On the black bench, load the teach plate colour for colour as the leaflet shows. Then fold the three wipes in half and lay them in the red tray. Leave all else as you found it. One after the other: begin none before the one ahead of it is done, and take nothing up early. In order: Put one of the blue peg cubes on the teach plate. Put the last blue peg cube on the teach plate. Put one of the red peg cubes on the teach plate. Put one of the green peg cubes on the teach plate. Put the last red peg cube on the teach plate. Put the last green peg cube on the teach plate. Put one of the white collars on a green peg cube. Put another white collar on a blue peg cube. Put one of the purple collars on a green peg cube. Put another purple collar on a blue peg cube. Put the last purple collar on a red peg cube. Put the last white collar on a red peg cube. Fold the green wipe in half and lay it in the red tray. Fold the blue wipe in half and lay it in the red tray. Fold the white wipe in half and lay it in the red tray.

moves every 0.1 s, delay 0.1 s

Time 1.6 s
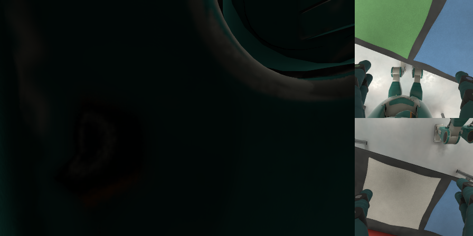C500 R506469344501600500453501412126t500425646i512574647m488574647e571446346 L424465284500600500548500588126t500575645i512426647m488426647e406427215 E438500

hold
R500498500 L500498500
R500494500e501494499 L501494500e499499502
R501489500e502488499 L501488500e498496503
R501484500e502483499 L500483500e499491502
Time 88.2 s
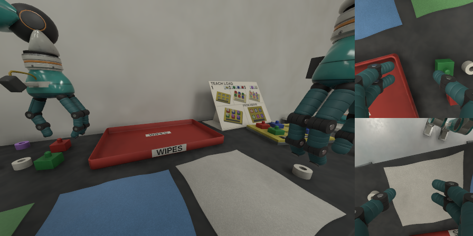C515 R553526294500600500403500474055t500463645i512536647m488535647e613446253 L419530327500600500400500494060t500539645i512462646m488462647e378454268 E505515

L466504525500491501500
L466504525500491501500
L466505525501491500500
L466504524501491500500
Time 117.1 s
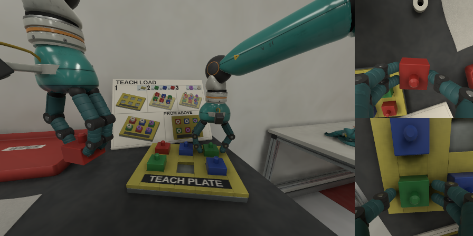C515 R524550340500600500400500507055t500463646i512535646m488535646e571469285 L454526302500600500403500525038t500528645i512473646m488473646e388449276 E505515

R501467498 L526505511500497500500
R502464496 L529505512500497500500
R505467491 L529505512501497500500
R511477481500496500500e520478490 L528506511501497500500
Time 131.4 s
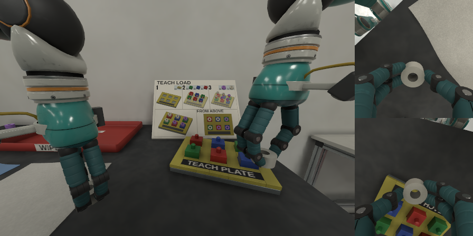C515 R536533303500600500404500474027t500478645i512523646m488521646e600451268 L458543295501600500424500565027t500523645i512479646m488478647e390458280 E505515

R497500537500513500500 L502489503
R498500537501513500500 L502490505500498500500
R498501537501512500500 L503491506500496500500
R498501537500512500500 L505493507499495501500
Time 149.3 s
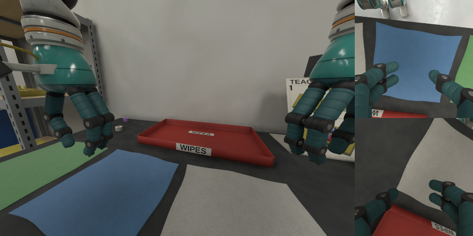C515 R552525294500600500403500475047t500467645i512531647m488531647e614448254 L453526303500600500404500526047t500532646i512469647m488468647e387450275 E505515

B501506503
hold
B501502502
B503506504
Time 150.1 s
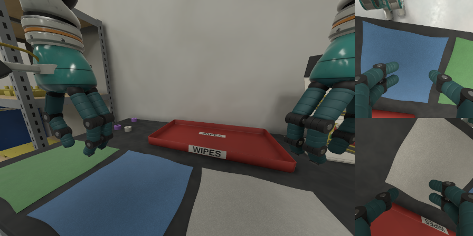C515 R552526294500600500403500475047t500467645i512531647m488531647e615448253 L453526303500600500404500526047t500532646i512469647m488468647e387450275 E505515

B514526517
B516529519
B517531520
B519534521
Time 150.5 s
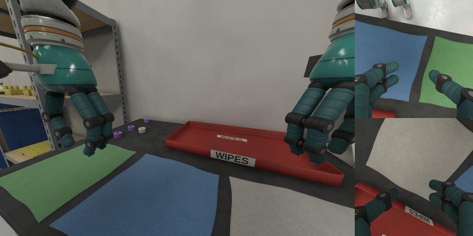C515 R552526294500600500403500475047t500467645i512531647m488531647e613448254 L453526303500600500404500526047t500532646i512469647m488468647e386450275 E505515

B519535523
B520536524
B520538524
B521538524
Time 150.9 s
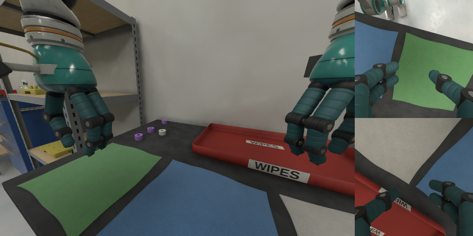C515 R552525294500600500403500475047t500467645i512531647m488531647e616448252 L453526303500600500404500526047t500532646i512469647m488468647e389450274 E505515

B521538524
B520537524
B519536523
B519534522
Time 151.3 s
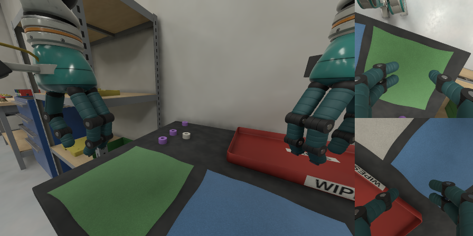C515 R552526294500600500403500475047t500467645i512531647m488531647e616448252 L453526303500600500404500526047t500532646i512469647m488468647e389450274 E505515

B518532521
B516530519
B515527517
B513524515
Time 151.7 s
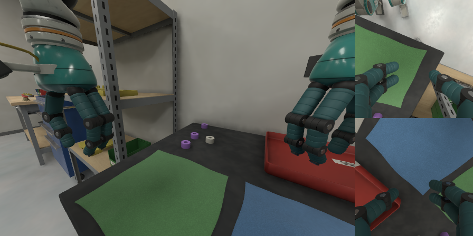C515 R552526294500600500403500475047t500467645i512531647m488531647e613448254 L453526303500600500404500526047t500532646i512469647m488468647e386450274 E505515

B511520513
B509516511
B507512508
B505508505
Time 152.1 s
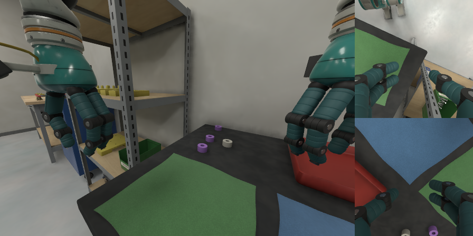C515 R552525294500600500403500475047t500467645i512531647m488531647e613448254 L453526303500600500404500526047t500532646i512469647m488468647e386450275 E505515

hold
hold
R501500499500500500500
hold
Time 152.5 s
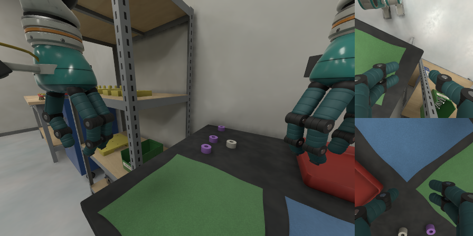C515 R552525294500600500403500475047t500467645i512531647m488531647e613448254 L453526303500600500404500526047t500532646i512469647m488468647e386450275 E505515

hold
R495502508
R491504517
R487506526500499500500
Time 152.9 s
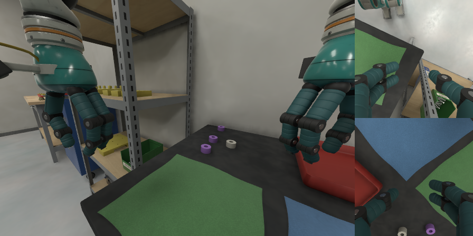C515 R551526296500600500403500475047t500467645i512531647m488531647e612448255 L453526303500600500404500526047t500532646i512469647m488468647e386450275 E505515

R483508533
R481509536
R481509536500499500500
R482509536
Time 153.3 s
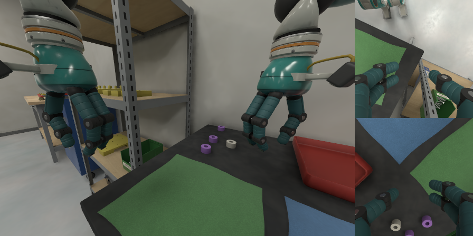C515 R543530310501600500404500473047t500467645i512531647m488531647e603451266 L453526303500600500404500526047t500532646i512469647m488468647e386450275 E505515

R482509536
R481509536501499501500
R481509536
R482509535
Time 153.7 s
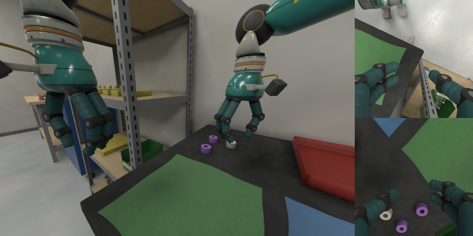C515 R536533324500600499404500472047t500467645i512531647m488531647e591457276 L453526303500600500404500526047t500532646i512469647m488468647e386450275 E505515

R482509535500499500500
R482510536
R482511535501499500500
R486515530
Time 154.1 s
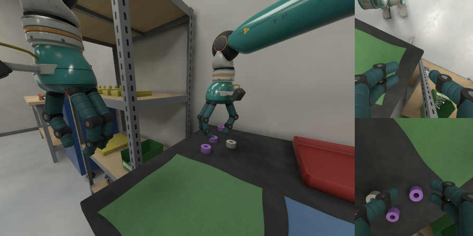C515 R527538342500600499404500471047t500467645i512531647m488531647e575464284 L453526303500600500404500526047t500532646i512469647m488468647e386450275 E505515

R491519524
R496519517
R499516510
R500509505
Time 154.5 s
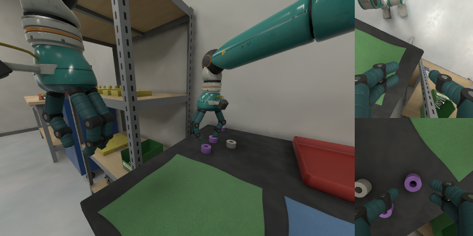C515 R523545351500600499405500470047t500467645i512531647m488531647e560473287 L453526303500600500404500526047t500532646i512469647m488468647e386450275 E505515

hold
hold
hold
R500504500
R501508500
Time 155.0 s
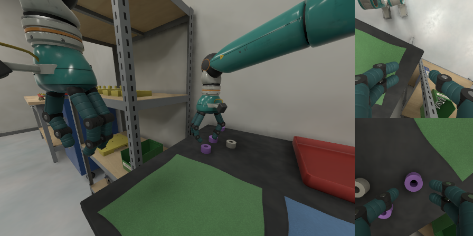C515 R523547352500600500405500470047t500467645i512531647m488531647e558475287 L453526303500600500404500526047t500532646i512469647m488468647e386450275 E505515

R501512501
R501515501
R501515500
R501514500
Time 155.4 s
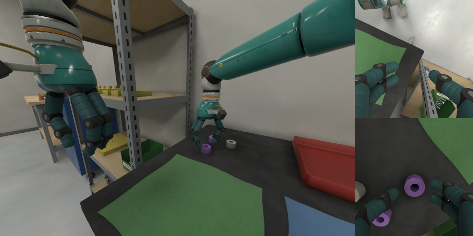C515 R523553352500600500405500470047t500467645i512531647m488531647e557478287 L453526303500600500404500526047t500532646i512469647m488468647e386450275 E505515

R500511500
R500508500
hold
R500501500
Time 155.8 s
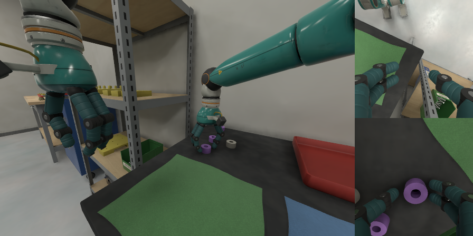C515 R524557352500600500405500470047t500467645i512531647m488531647e556481287 L453526303500600500404500526047t500532646i512469647m488468647e386450275 E505515

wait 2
Rt500505500i500495500m500495500
hold
Rt500505500i500495500m500495500
Rt500505500i500495500m500495500
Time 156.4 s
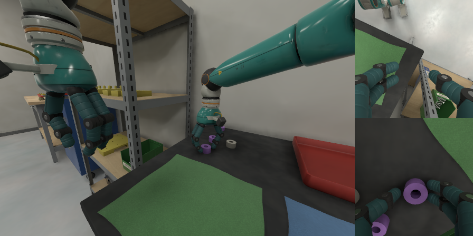C515 R523557352500600500405500470039t500471645i512527647m488528647e556481287 L453526303500600500404500526047t500532646i512469647m488468647e386450275 E505515

Rt500505500i500495500m500495500
Rt500505500i500495500m500495500
Rt500505500i500495500m500495500
Rt500501500i500499500m500499500
Rt500507497i500495498m500495498
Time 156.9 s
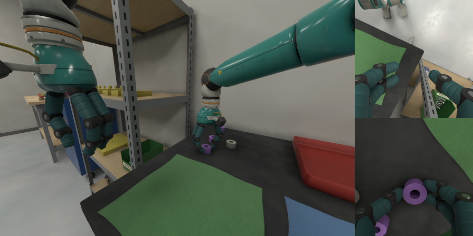C515 R523557352500600500405500470029t500476646i512523647m488523647e556481287 L453526303500600500404500526047t500532646i512469647m488468647e386450275 E505515

Rt500513495i500490496m500490497
Rt500518493i500486495m500487495
Rm500487496
hold
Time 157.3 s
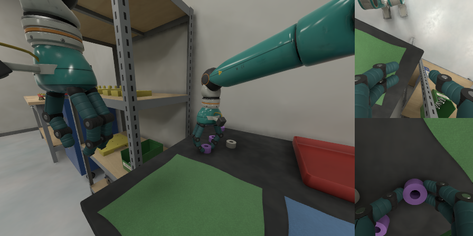C515 R524557352500600500405500470026t500478645i512522646m488521646e556481287 L453526303500600500404500526047t500532646i512469647m488468647e386450275 E505515

hold
R500491500
R500480500
R501469498
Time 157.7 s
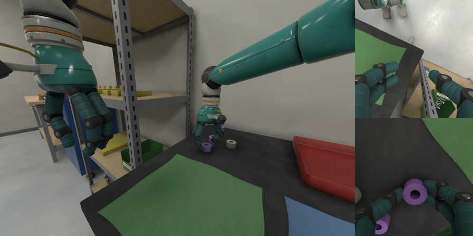C515 R524554352500600500405500470026t500478645i512522646m488521646e557480287 L453526303500600500404500526047t500532646i512469647m488468647e386450275 E505515

R502463494
R507465485
R512473474500501500500
R516482466
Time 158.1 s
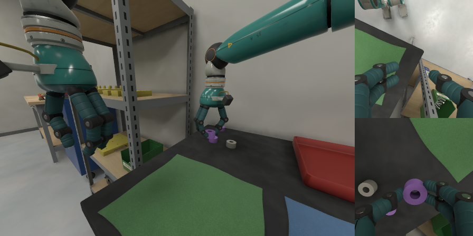C515 R526540348500600500404500470026t500478645i512522646m488521646e565470286 L453526303500600500404500526047t500532646i512469647m488468647e386450275 E505515

R518488463e542477485
R518491462
R517491463499501500500
R518492463
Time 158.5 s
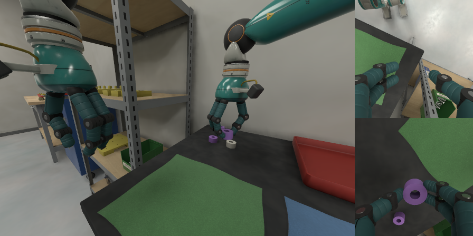C515 R533535334500600501404500471026t500478645i512522646m488521646e583459280 L453526303500600500404500526047t500532646i512469647m488468647e386450275 E505515

R518492462499501500500
R518492462
R518491462499501500500
R518491463
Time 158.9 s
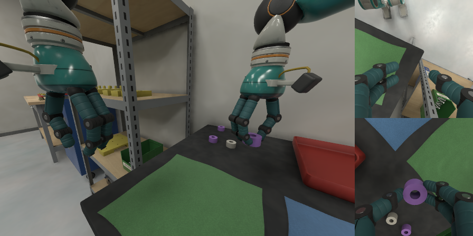C515 R541531317500600501404500473026t500478645i512522646m488521646e598454271 L453526303500600500404500526047t500532646i512469647m488468647e386450275 E505515

R518492464
R517493466500501500500
R515493469
R511495476e513492482
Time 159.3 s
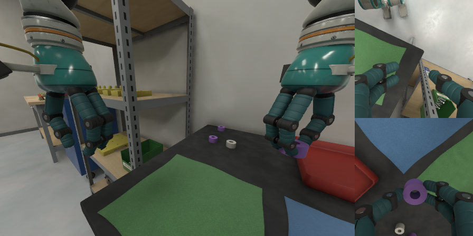C515 R549527299500600501403500474026t500478645i512522646m488521646e609450260 L453526303500600500404500526047t500532646i512469647m488468647e386450275 E505515

R508496484
R504498492
hold
hold
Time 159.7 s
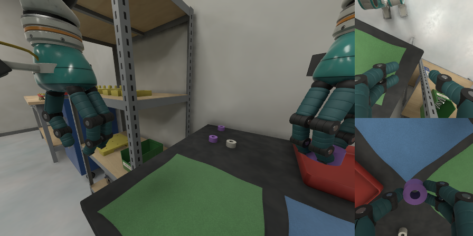C515 R552525293500600501403500474026t500478645i512522646m488521646e614447254 L453525303500600500404500526047t500532646i512469647m488468647e386449275 E505515

hold
B500500498
B500500493
B500500486
B500501479
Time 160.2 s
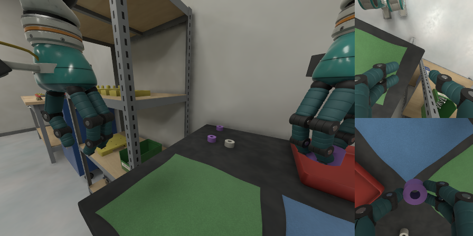C515 R552525293500600501403500474026t500478645i512522646m488521646e614447254 L453525303500600500404500526047t500532646i512469647m488468647e386449275 E505515

B500501472
B500502464
B500502457
B500502452
